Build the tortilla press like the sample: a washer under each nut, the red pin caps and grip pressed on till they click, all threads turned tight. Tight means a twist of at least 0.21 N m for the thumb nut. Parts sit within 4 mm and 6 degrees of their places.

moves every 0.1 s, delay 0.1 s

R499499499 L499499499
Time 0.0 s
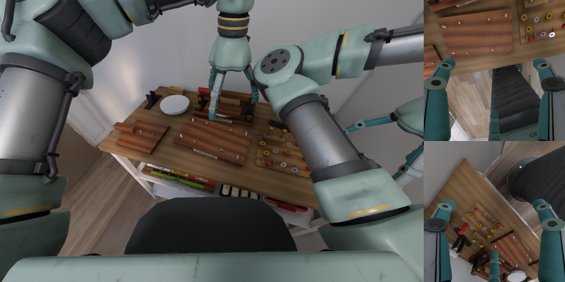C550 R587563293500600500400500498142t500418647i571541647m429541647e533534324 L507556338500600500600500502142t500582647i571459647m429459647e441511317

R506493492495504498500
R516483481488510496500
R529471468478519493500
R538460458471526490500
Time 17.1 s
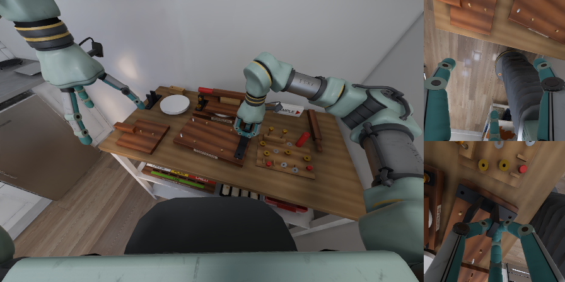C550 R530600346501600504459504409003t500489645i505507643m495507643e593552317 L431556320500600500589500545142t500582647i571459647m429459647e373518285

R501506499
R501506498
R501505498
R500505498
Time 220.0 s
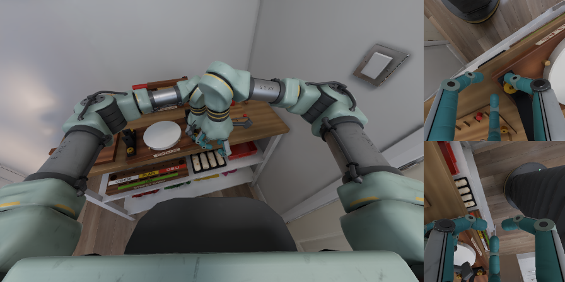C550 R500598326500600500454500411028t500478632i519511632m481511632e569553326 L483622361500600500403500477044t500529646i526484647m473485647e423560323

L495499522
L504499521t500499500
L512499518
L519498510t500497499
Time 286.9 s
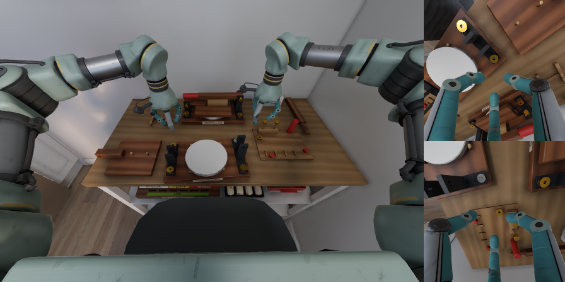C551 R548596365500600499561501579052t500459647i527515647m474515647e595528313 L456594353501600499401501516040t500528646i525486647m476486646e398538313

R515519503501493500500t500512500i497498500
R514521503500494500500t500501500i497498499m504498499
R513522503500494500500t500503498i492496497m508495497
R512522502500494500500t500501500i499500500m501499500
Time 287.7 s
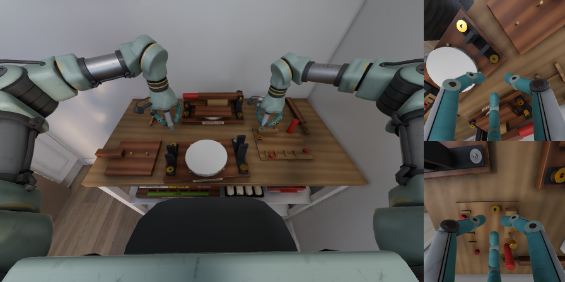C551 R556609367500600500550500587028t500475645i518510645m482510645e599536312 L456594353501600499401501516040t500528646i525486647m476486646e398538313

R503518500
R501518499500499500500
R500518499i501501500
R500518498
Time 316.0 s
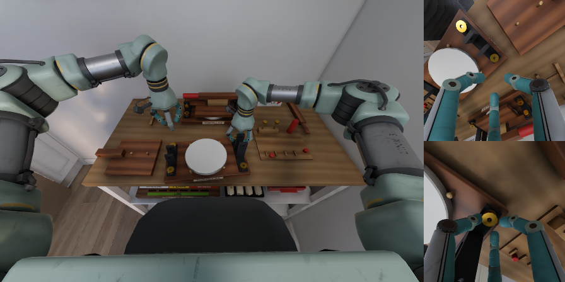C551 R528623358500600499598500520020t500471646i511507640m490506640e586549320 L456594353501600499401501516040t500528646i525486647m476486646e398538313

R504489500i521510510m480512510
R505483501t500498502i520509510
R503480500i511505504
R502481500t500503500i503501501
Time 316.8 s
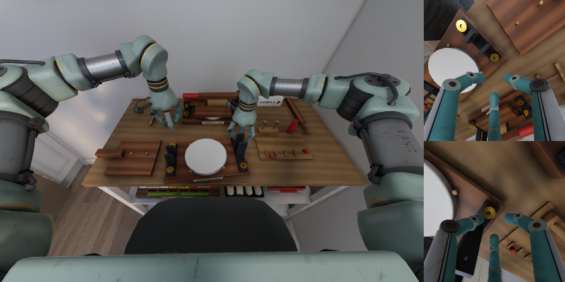C551 R529617358500600500598500520042t500471647i526515647m475514647e587545320 L456594353501600499401501516040t500528646i525486647m476486646e398538313

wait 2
R498499499500493500500t500503499i496497498m504498499
R496499499500485500500t500511497i486491494m514492495
R494499500501479500500t500504499i493496498m506497498
R494499500501477500500t500512496i485491493m515491493
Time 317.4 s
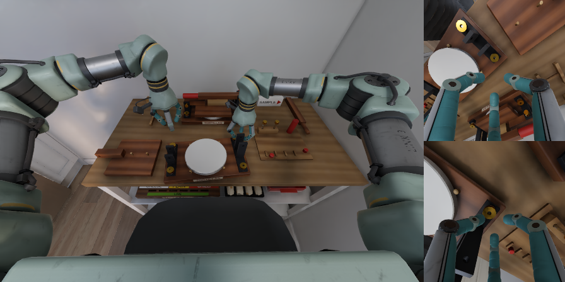C551 R528617358500600500597500525033t500474645i521512645m479512645e586545320 L456594353501600499401501516040t500528646i525486647m476486646e398538313

R495499500501476500500t500495502i507505503m493504503
R495500500500476500500
R494500501500475500500
R494500501500475500500
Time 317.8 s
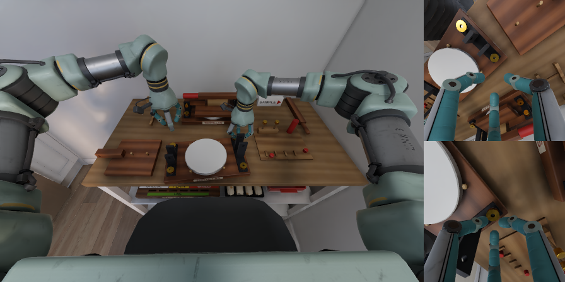C551 R526617359500600500587500549028t500476646i518511645m482511645e585544321 L456594353501600499401501516040t500528646i525486647m476486646e398538313

R494499500500476500500
R495499500500477500500
R496499500500483500500
hold
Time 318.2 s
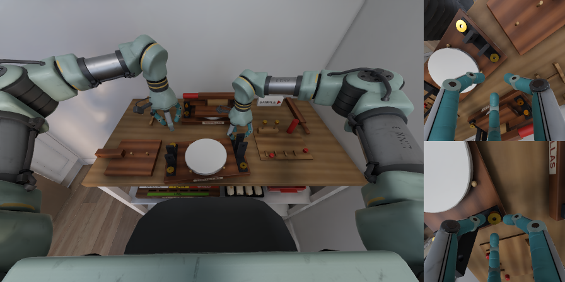C551 R525617359500600500572500570037t500473647i523514646m477513647e583543321 L456594353501600499401501516040t500528646i525486647m476486646e398538313

hold
hold
hold
hold
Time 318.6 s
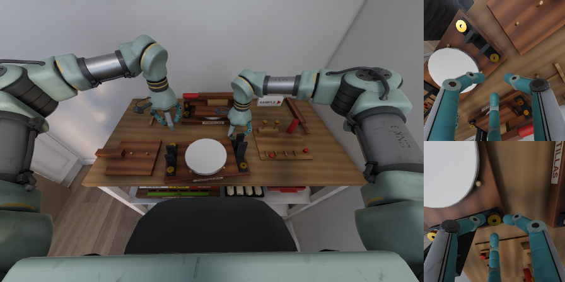C551 R524617360500600500565500576037t500473647i523514646m477513647e582542322 L456594353501600499401501516040t500528646i525486647m476486646e398538313

R500504498500500501500
R501510499
R501515499
R501517499
hold
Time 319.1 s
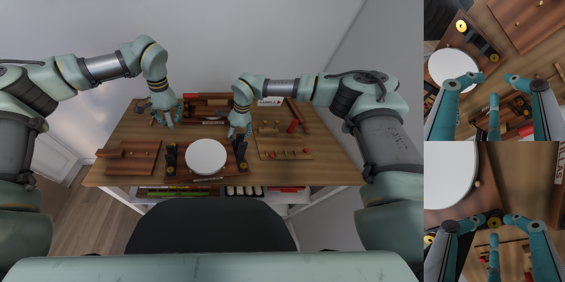C551 R524620360499600500565500576037t500473647i523514646m477513647e582544322 L456594353501600499401501516040t500528646i525486647m476486646e398538313

R500507498
hold
R500500498
hold
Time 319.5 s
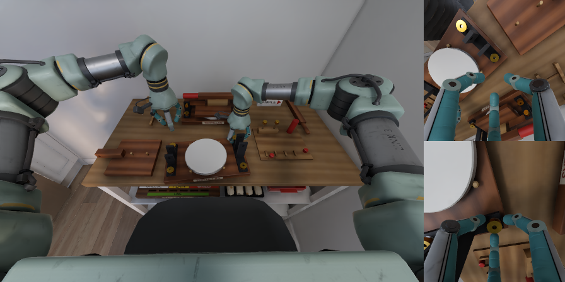C551 R524623360499600500565500576037t500473647i523514646m477513647e582546322 L456594353501600499401501516040t500528646i525486647m476486646e398538313

hold
R501498499500493500500t500502499i498498499m503498499
R500498500500486500500t500509497i490494496m511494496
R500498500500481500500t500503499i496497499m505497498
R500499500500481499500t500509497i489493496m511493495
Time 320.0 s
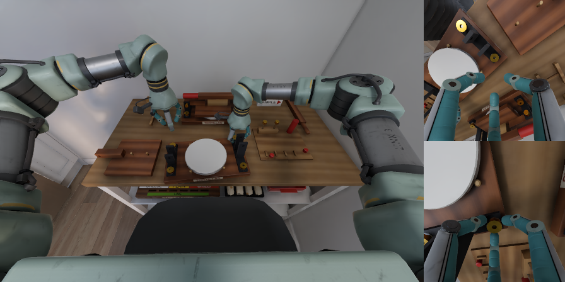C551 R524623360499600500559500581026t500478645i518511644m482510645e582546322 L456594353501600499401501516040t500528646i525486647m476486646e398538313

R500499499500486500500t500496502i505503502m494503502
Rt500495502i506503503m493504503
Rt500494502i508504503m493506503
Rt500502501i499499501m501500501
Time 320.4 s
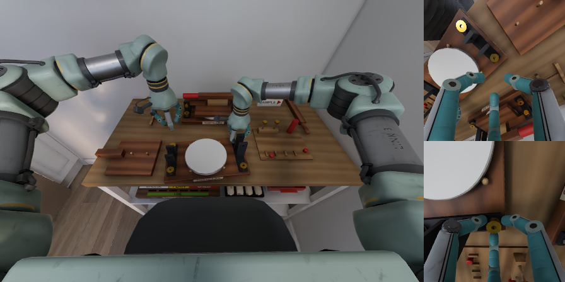C551 R524623360500600500547500588033t500475646i521512646m478512646e581545322 L456594353501600499401501516040t500528646i525486647m476486646e398538313

Rt500505500i495497500m505498500
hold
Rt500506500i495497500m505497500
Rt500501500i495497500m505497500
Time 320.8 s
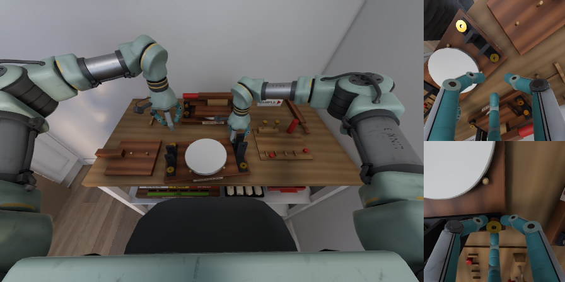C551 R524623360499600500546501589026t500478647i518510647m482511647e581545322 L456594353501600499401501516040t500528646i525486647m476486646e398538313

R501498499t500504498i495497497m505497497
Rt500511494i487492492m513492492
Rt500518491i479488486m520488487
Rt500519490i477487485m522487486
Rt500520490i476487485m523487485
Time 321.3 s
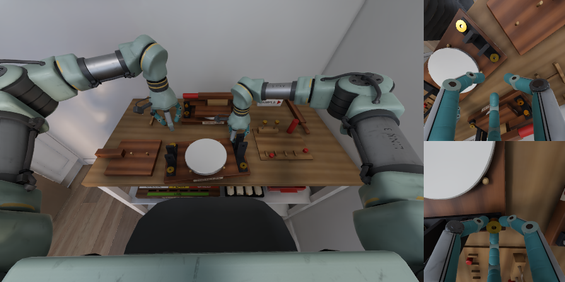C551 R524623360499600500546501589021t500480646i516508646m484509646e581545322 L456594353501600499401501516040t500528646i525486647m476486646e398538313

Rt500520489i476487484m524487484
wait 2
R501497499501507499500t500520490m524486484
R502496498501514499500
R502496498501521499500
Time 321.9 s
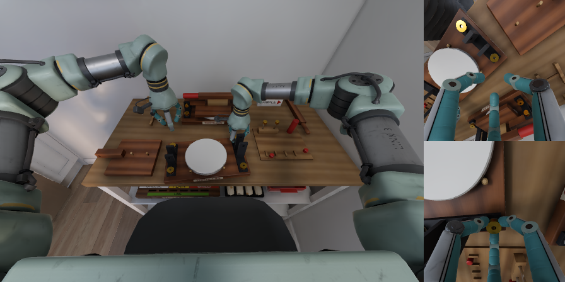C551 R524623360500600500549500587020t500481646i515508646m484509646e581545322 L456594353501600499401501516040t500528646i525486647m476486646e398538313

R502496498501523500500
R501496499501524500500i474489484
R501496499500525500500i473491484m521484485
R501496499500525500500
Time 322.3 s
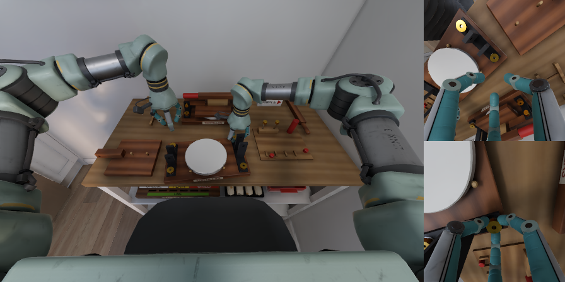C551 R524623359500600501568499573020t500481646i517505646m487511645e582546322 L456594353501600499401501516040t500528646i525486647m476486646e398538313

R501496499500525500500i472493484m519481485
R501496499500525500500t500519490i471494483
R501496499501525500500
R501496499501525500500i470496483m518479484
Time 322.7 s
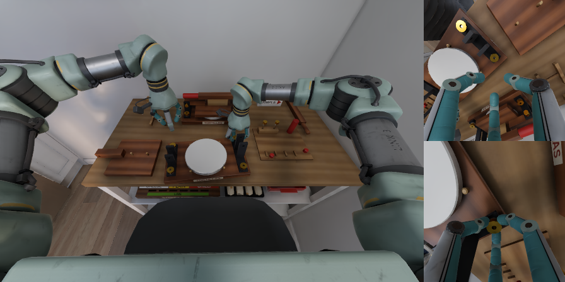C551 R524623360500600500584500554020t500482645i518504646m487512645e582547322 L456594353501600499401501516040t500528646i525486647m476486646e398538313

R501496499501525500500
R501496499500521500500
R501496499500516500500i470497483m518477484e500507500
R501496499500512500500e500507500
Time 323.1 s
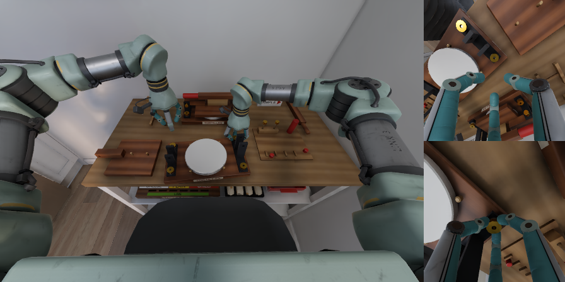C551 R524623360500600500595499532020t500482645i517504646m487512645e582548322 L456594353501600499401501516040t500528646i525486647m476486646e398538313

R501496499500510500500i469499483m517476484e499505500
R501496498500510500500
R501496498500509500500
Rt501519490i468500483m516474483
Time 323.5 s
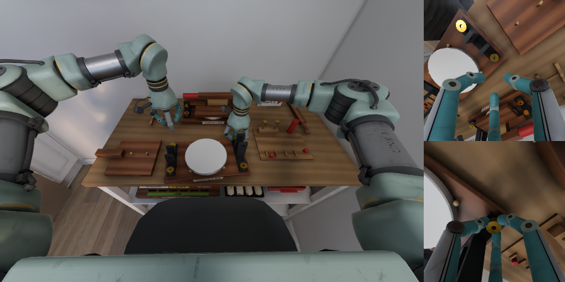C551 R524623360500600500597500523020t500482646i517505646m487512646e582549321 L456594353501600499401501516040t500528646i525486647m476486646e398538313

hold
R501497498500503500500
Rt501520490i477490485m515474484
Rt501520490i479488486
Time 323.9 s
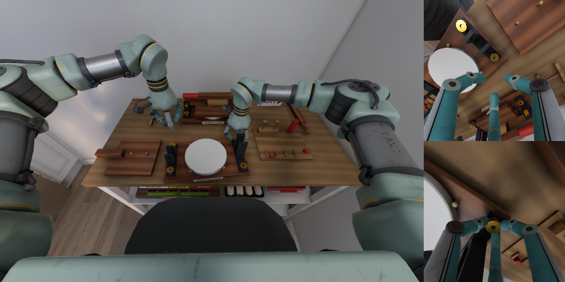C551 R524623360500600500598500519020t500480646i510514645m487511645e582550321 L456594353501600499401501516040t500528646i525486647m476486646e398538313

R500498498500500500500
Rt501520489i480487486
hold
hold
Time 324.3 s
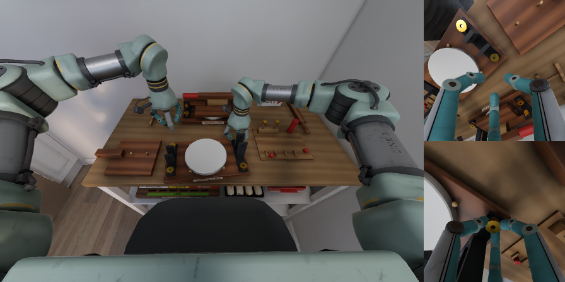C551 R524623360500600500598500520019t500480646i511512645m487510645e583550321 L456594353501600499401501516040t500528646i525486647m476486646e398538313

Rt501521489i481487487m515476484
R499498498500500500500t501517492i484489490m514481488
R499498498500492500500t500507498i494496497m505493497
R499498498500482500500t500499500i500501500m499500500
R498498498500473500500t500498500i501501500m498501500
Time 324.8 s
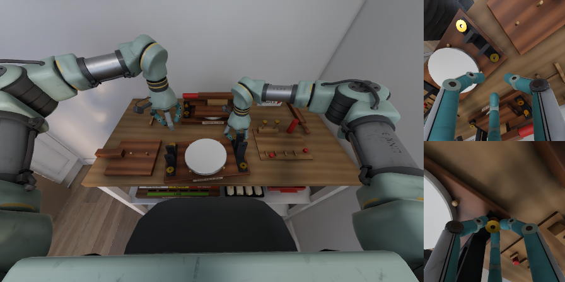C551 R524623360500600500597500523020t500479647i511512645m486510646e583550321 L456594353501600499401501516040t500528646i525486647m476486646e398538313

R498499498500468500500t500497500i503501500m497501500
R499499498500467500500t500497500i503501500
R499499499500466500500t500499500m498501500
R499499499500466500500i502500499
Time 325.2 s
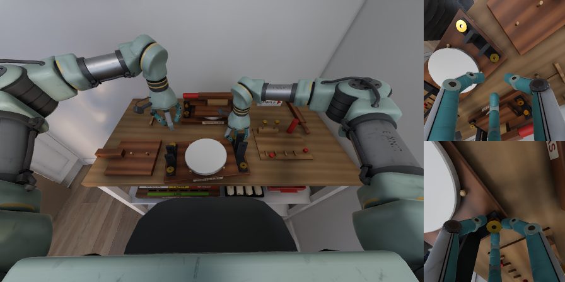C551 R524623360500600500585500553027t500476647i514515645m483512646e582548322 L456594353501600499401501516040t500528646i525486647m476486646e398538313

R499498499500466500500i501499499
R500498499500467500500
R500498498500470500500t500503500i503495501m501497500
R500499498500478500500t500505500i502495502m499499500
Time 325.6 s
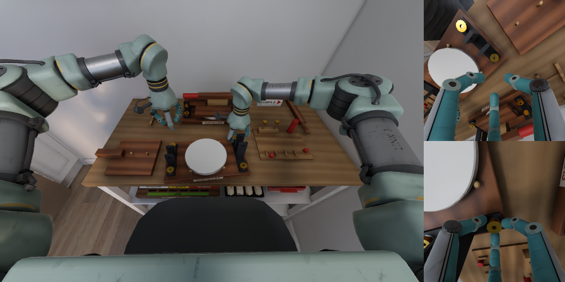C551 R524623360500600500560500580029t500476646i515514645m482513646e581546322 L456594353501600499401501516040t500528646i525486647m476486646e398538313

Ri501496502
Rt500505500i498498501m499500500
R500499499500498500500t500502499i497498499m503498499
Rt500508496i489493494m512493495
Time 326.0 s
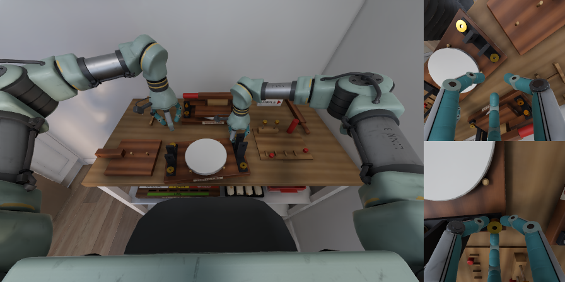C551 R524623360500600500548500588025t500481647i518511647m481511646e581545322 L456594353501600499401501516040t500528646i525486647m476486646e398538313

Rt500511494i485491491m515491492
Rt500513494i484490490m516490491
Rt500513494i483490490m517490491
Ri484490491
hold
Ri484489491
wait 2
R501497499501507500500
R501497499501514500500
